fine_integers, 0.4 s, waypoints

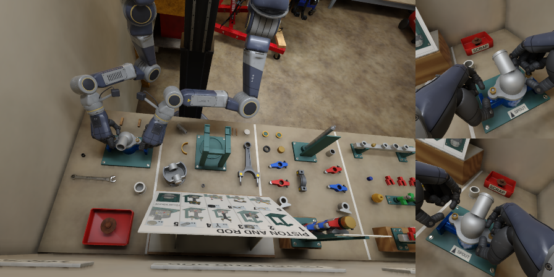R 398 -285 946, -3 35 -93, 100 9 0, 10, tips 18 29 106, 18 65 107, 7 44 73, -10 41 63, -22 40 57. L 400 -193 947, -4 -45 -89, -100 8 0, 10, tips 17 -29 106, 18 -65 108, 7 -44 73, -10 -42 63, -22 -39 58. Base. Camera 783 -20 1765, -46 10 -88, -3 99 13
39771,-28509,94623,-19230,-21050,-3539,1024,1773,2909,10616,1751,6493,10747,673,4375,7336,-985,4127,6283,-2163,4045,5716,39958,-19307,94677,18715,-20287,4493,997,1736,-2921,10590,1773,-6461,10788,654,-4376,7312,-969,-4151,6321,-2153,-3898,5829,0,0,0

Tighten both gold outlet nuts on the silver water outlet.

39666,-32030,94681,-19244,-21040,-3545,1070,1768,2918,10614,1726,6485,10736,573,4375,7436,-985,4025,6500,-2175,3940,5894,39286,-22702,94681,18720,-20295,4490,989,1732,-2930,10588,1708,-6398,10777,653,-4341,7455,-968,-4047,6530,-2133,-3911,5884,7,11,13
